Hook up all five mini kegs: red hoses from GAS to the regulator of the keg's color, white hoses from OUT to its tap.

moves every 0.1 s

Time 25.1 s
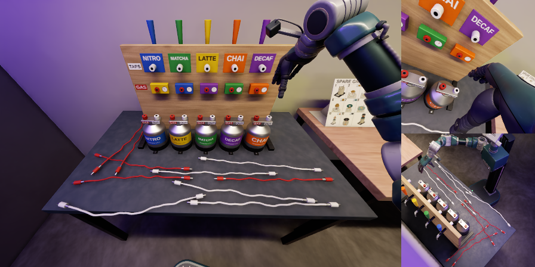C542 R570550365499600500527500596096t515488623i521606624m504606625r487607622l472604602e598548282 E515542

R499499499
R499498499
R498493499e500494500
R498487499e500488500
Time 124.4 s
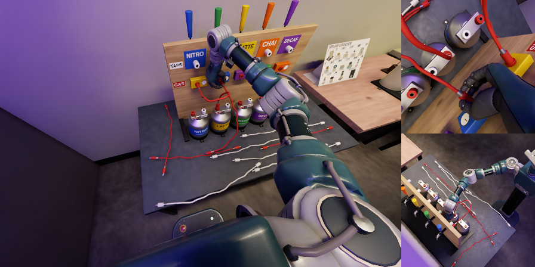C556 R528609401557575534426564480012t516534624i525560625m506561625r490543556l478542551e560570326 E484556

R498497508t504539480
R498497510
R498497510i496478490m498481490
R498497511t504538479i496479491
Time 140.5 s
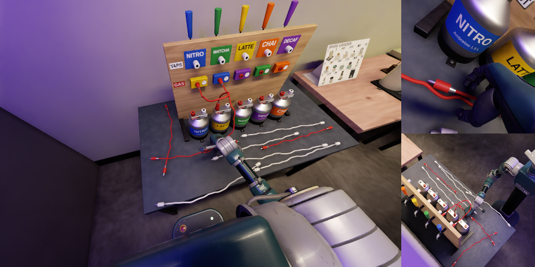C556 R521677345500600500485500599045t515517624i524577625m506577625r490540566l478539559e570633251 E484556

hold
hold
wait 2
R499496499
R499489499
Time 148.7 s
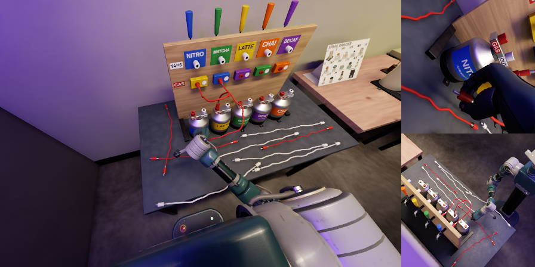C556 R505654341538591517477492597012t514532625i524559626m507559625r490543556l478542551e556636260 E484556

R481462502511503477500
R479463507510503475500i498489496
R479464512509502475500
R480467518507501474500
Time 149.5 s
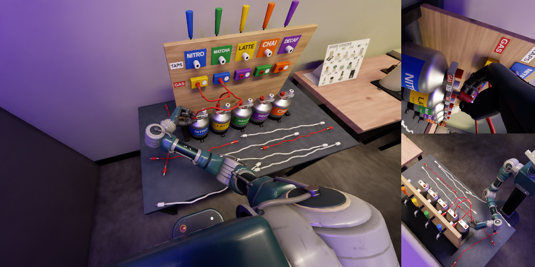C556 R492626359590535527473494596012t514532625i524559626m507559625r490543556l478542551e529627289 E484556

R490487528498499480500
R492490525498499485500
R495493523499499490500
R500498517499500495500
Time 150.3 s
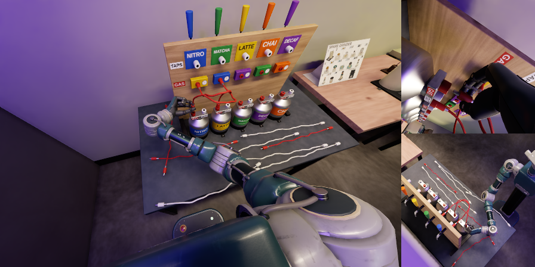C556 R491623372595516527472503596012t514532625i524559626m507559625r490543556l478542551e523619298 E484556

hold
R499502498501500497500t501520493m499492497
R499504498501500495500
R499505498501500496500
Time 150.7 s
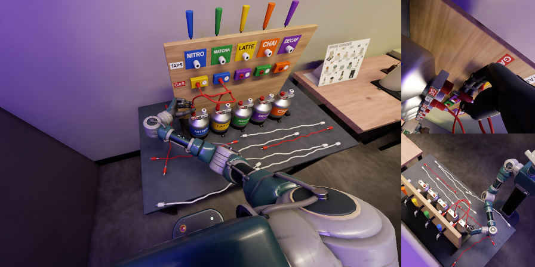C556 R491624372595512527472503596012t513532624i524559626m506559625r490543556l478542551e523619298 E484556

R499505498
R499505498
R499504499
hold
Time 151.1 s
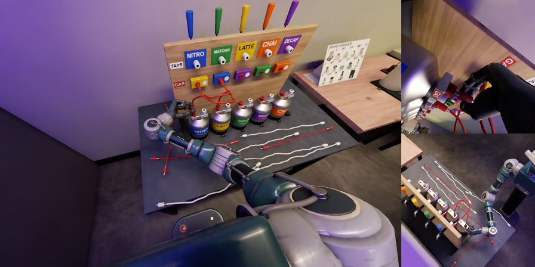C556 R490626372596511527472503596012t513532624i524559626m506560626r490543556l478542551e523620297 E484556

R500501499
hold
hold
R500503498501500500500t504530488i497484494m499486494r500500501
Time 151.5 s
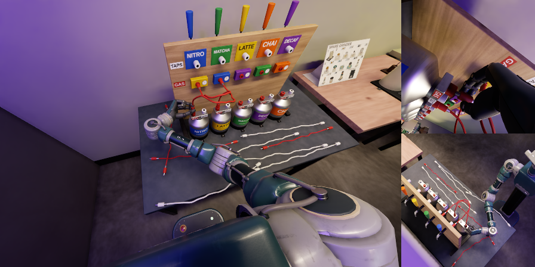C556 R490626372596511527472502596012t512532624i524559626m506560626r490543556l478542551e523620297 E484556

R500506497502500500500t507540479i496478490m499481489
R500510496t507541479m499480489
R500513496i496477490r500500499
R500513497i496477489
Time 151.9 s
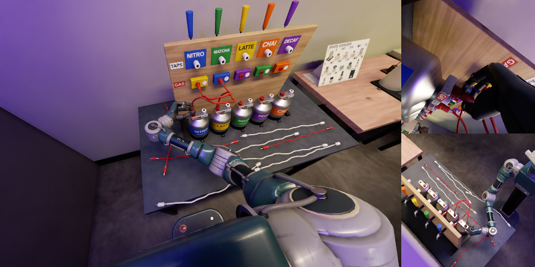C556 R490628372596510528472500596011t510534624i523559626m501559625r490543556l478542551e523620297 E484556

R501514496t510540479m504480489
R501513496
Rt510540479i494478490m503480489
hold
hold
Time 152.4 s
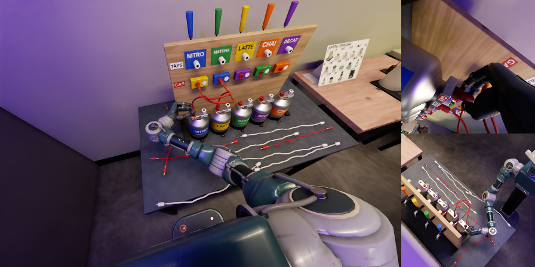C556 R490629373596510528472498596010t510534624i526558626m503560625r490543556l478542551e522620297 E484556

hold
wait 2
R500503497498500500500t505522492i497489496m501489495
R500495498500500500500t499500500i500499500m500499500
R500494498t499499500i500501500m500501500
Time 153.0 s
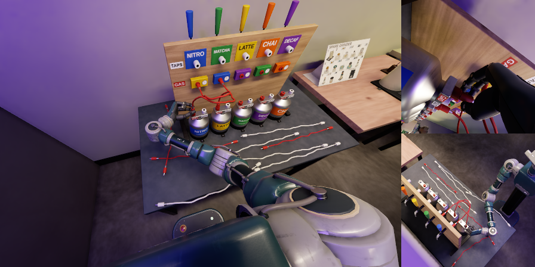C556 R491628372596510528472498596013t511531625i526559626m503560626r490543556l478542551e523620296 E484556

R500494498501500499500t499499500i500502500m500502500
R499493498505500498500t499499499i500502499m500502499
R498493498509500498500t499499499i500502499m499503499
R498495498t501495499i499506499m501505500r500499504l500499503
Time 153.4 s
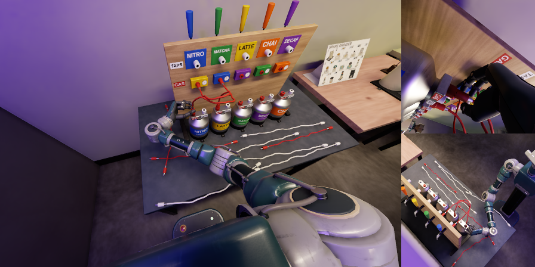C556 R490626372596505529472491596018t511530624i526562625m503563625r490543556l478542551e523620297 E484556

R499498499t503497500i499505500m502503500
Ri498503500r500498507l501498506
Rt503500501m502500500l500499503
Rt502502500i499498500m502498500r500499506l501499505
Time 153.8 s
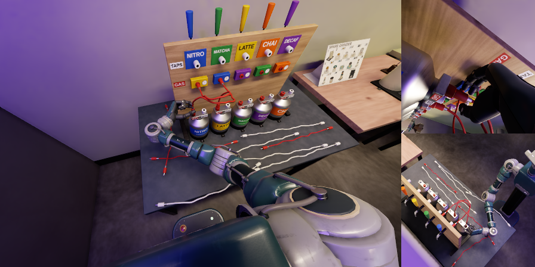C556 R490625372596505528472491596024t514527624i524566625m505565625r490541563l478540556e523620297 E484556

R500500498501500500500t501505500i500496500m501496500
Rt501505500i500496500m500496500l501499503
Ri500496500m500495500
R499499499t500501500i500496500m500496500
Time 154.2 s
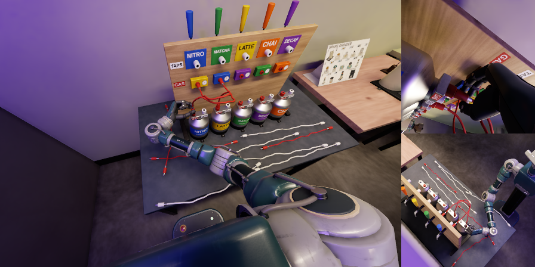C556 R490626372596505529472490595015t515531624i524562625m506560625r490541566l479539560e523620297 E484556

Rt500498500i500496500m500496500
Rt501507498i499497499m500498499
Rt503524491i498491496m499491495r500500497l500500498
Rt504537483i497485493m499486491
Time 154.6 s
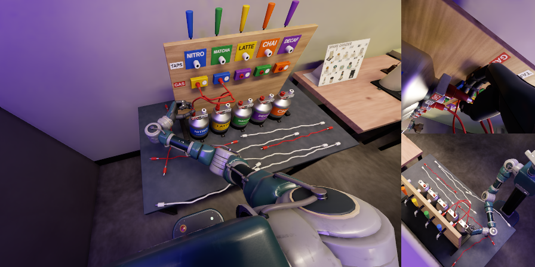C556 R490625372596505528472490596011t515533624i523560625m506557624r490541565l479539559e523620297 E484556

Rt505538481i497482492m499484491r500500497l501500497
Rt505538481r500500497l501501497
Rr500500497
Rt505537482m500484492r500500497l500500498
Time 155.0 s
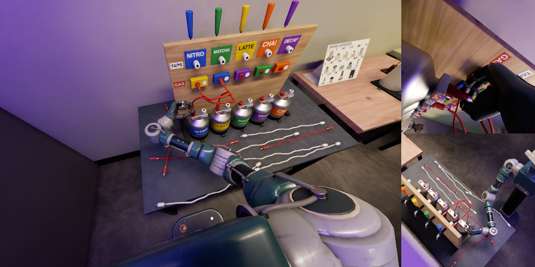C556 R490626372596505528472490596010t514534624i523559625m505557624r490541561l479540555e523620297 E484556

Rt505535483i497483493r500500497l500500498
Rt505534485i497484494m501485493l500500498
Rt505532486m502486494r500501497l500501498
Rt504531487i498485495l500501498
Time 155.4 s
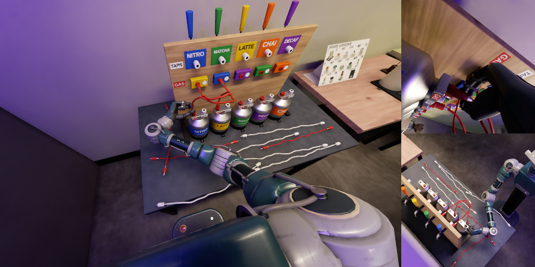C556 R490625372596505528472490596010t515533624i523560625m508557625r490541558l479540553e523620297 E484556

R499500500500500500500t504534484i498483493m498484492
R500500499499500501500t505539480i497480491m497482490r499501498l500501499
R500500499499500502500t506541479i496479491m497481490l500501499
R500503498r499501499
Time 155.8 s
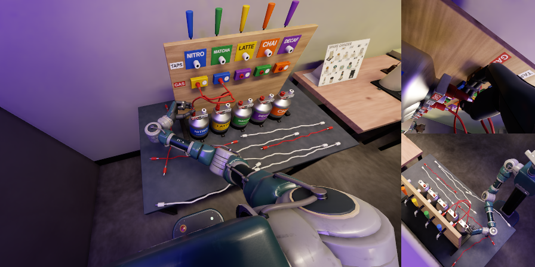C556 R490626372596507528472491596009t514533624i519559625m507556625r490542556l478541551e523620297 E484556

R500506498r500501499
R500508498
R501509497
R501509497
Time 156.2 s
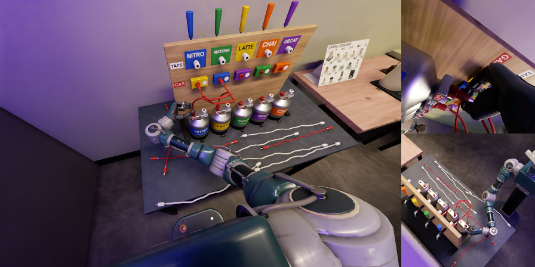C556 R490627372596507529472490595009t512534624i517560625m506557625r490543556l478541551e523621297 E484556

hold
hold
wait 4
R500502499
R500497501
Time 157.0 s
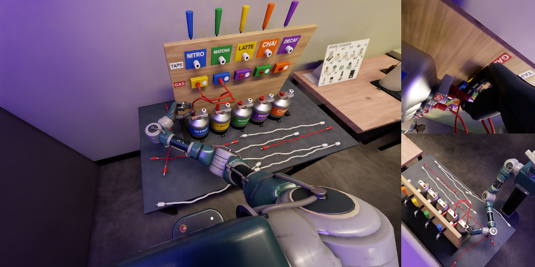C556 R490627372596507528472490596009t513533624i517559625m506557625r490543556l478541551e523620297 E484556

R500497501e501497504
R500497500500500500500
hold
hold
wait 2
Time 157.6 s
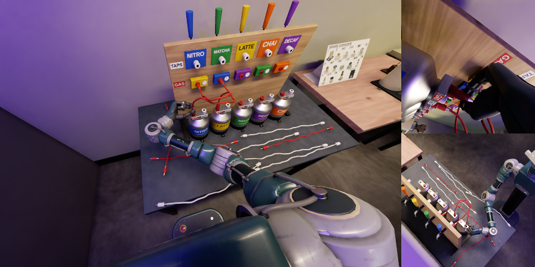C556 R490626372596507528473491596009t513533624i517559625m506556625r490543556l478541551e523620297 E484556

hold
Rt506537482i503481492m499485491r500500501
Rt504517493i504494497m500499497r500500503l501499503
Rt502493500i502511500m500515500r500498508l501498507
Rt501483500i501518500m501520500r500498506l500499505
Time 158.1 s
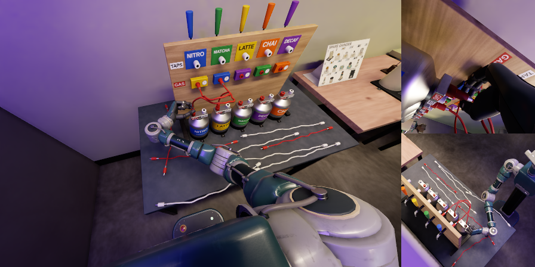C556 R491626372596507528473491596013t515533623i522561625m506560624r490542559l479540554e523620297 E484556

Rt501480501i501519500m500520501r500499503l500499503
R499499499i502511500m500510501r500500502l500500502
Rt500495500i501503500m500502500r500500502
Rt500501500i500499500m500499500
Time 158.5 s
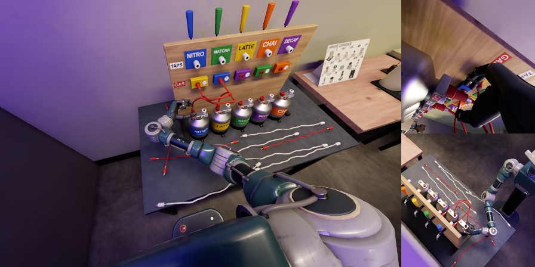C556 R490626372596507528472491596049t515514624i524579625m506578625r490541564l478540558e523620297 E484556

Rr500500502l500500501
hold
R496500497
R488499495l501500501
R480499490
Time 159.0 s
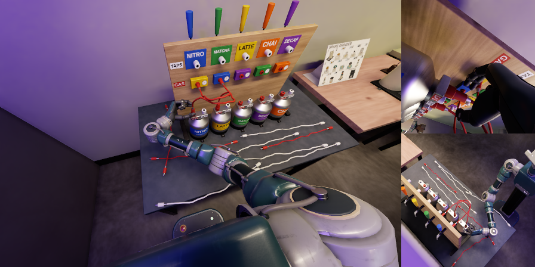C556 R488626371596507528473491596046t516516624i524578625m506577625r490541566l478539559e521620297 E484556

R474500485499499501500e484494501
R475503479497496503500e492495504
R480506475494493506500e501502498
R484508472490490509500e508510490
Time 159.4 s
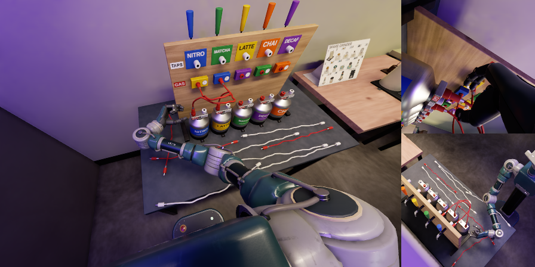C556 R479627365594511532469493595046t516516624i524578625m506577625r490541566l479540560e518619297 E484556

R486510470487487512500e514514486
R488512470486485514500
R489514470484484514500
R490516472484483514500
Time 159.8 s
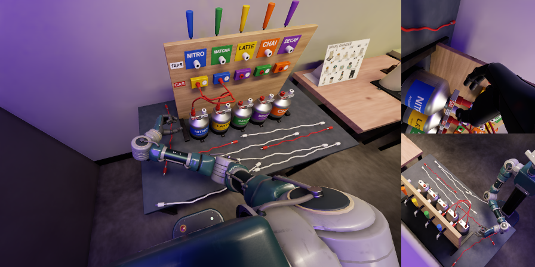C556 R472634351579539547447505585046t516516624i524578625m506577625r490541566l479540560e525625290 E484556

R490517473483483515500e524510490
R491519474482484514500e524507491
R491520476482484513500e523508488
R491522476482484513500e522508487
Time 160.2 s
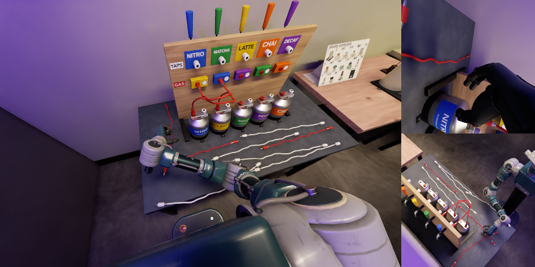C556 R467643341555567550426511566046t516516624i524578625m506577625r490541566l479540560e535630284 E484556

R490522476482484513500
R490521477481484513500
R490520477480484512500
R489519476480485511500
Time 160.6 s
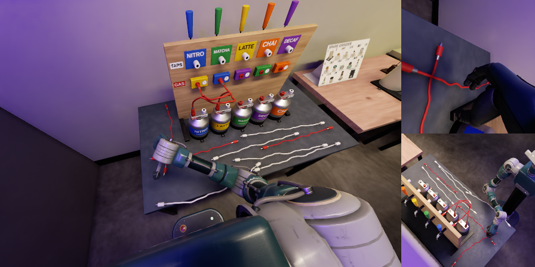C556 R461653330529588538410511542046t516516624i524578625m506577625r490541566l479540560e544632280 E484556

R487518475480485511500
R487517476481485510500
R487516477482487508500
R487516478485489506500
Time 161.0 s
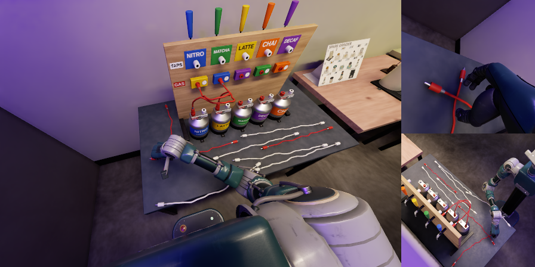C556 R455661319509598515402506520046t516516624i524578625m506577625r490541566l479540560e547632279 E484556

R487515479489492504500
R490515482493495503500
R494515488
R497511494499499500500
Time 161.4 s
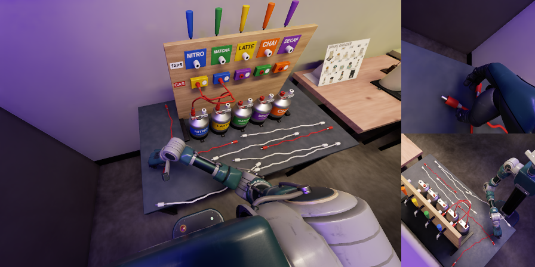C556 R451668312503600504401503511046t516516624i524578625m506577625r490541566l479540560e547633277 E484556

hold
hold
hold
R503506499501500500500t499503500i500498500m500498500
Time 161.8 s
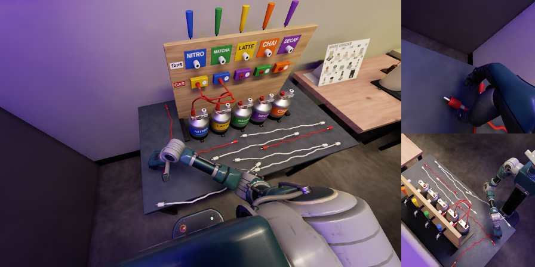C556 R450669311503600504401503510046t516516624i524578625m506577625r490541566l479540560e546633277 E484556

R506512498502499500500t499508500i500492500m500492500
R505514498t500512500i500489500m500488500
R503512498501499501500t500504500i500499500m500499500
R501510498t501517496i499493499m500493498r500500498l500500498
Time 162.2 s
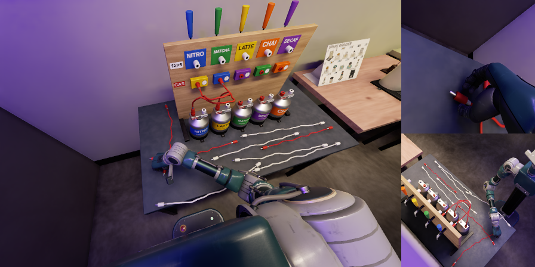C556 R452675311503600506400502509030t515525624i524571625m506570625r490541566l479540560e549633275 E484556

R500508499t500502500i500496500m500497500r500499500l500499500
R499506499t501509498i500494499m500494499r500500499l500500499
R499505499t502519493i499489497m499490496r500500498l500500498
R500503499t503529488i498486495m499485494r500500497l501500497
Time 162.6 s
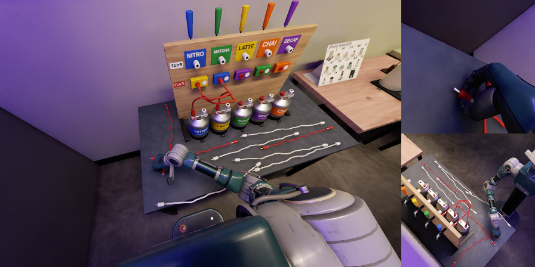C556 R452678311502600506400502509013t516536622i523564624m506563623r490540564l479539558e549633275 E484556

Rt502519493i499490497m500490497r500500497l501501497
Rt501509497i500494499m500494499r500500497
R499501499t500501500i500499500m500499500r500500497l500500498
Rt500503499i500497499m500498499r500500497l500500498
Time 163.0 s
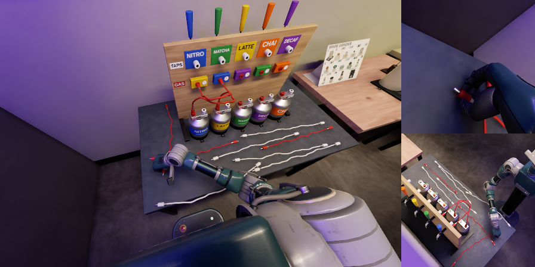C556 R452677311502600506400502509014t516534623i523564625m506563624r490540560l479540555e549633275 E484556

Rt501516494i499491497m500492496l500500498
Rt504530486i498485495m499485493r500501498l500501498
Rt504533483i498484494m499484493
Rt504533483i497482494m499483493r500501498l500501498
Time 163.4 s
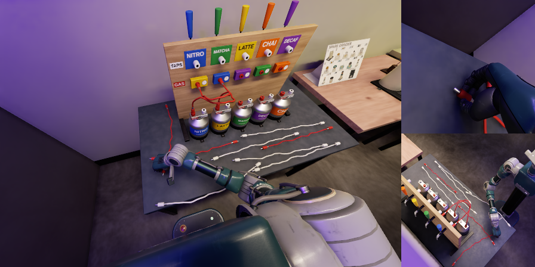C556 R452678311502600506400502509011t516536622i524563624m505562624r490541558l479541552e549633275 E484556

Rt504533483
Rm500483492r499501499l500501499
Ri498482493r499501499
hold
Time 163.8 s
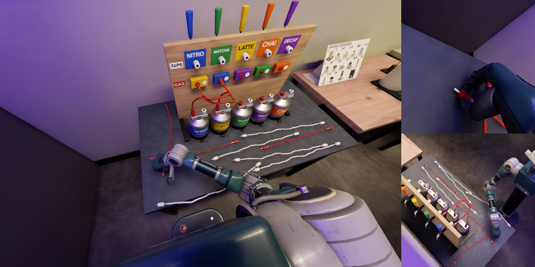C556 R452677311502600506400502509011t515536622i523562625m506562624r490542557l478542551e549633275 E484556

hold
R500496498
R500490497
R501483495
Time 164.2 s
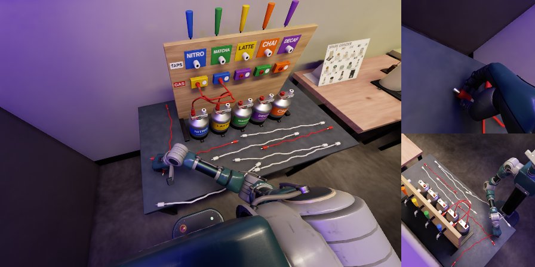C556 R452675310502600506400502509011t515536623i523562625m506562624r490542556l478542551e549633275 E484556

R503479493501499500500
R507475491500497499500
R513472489500494499500
R521474490500490500500
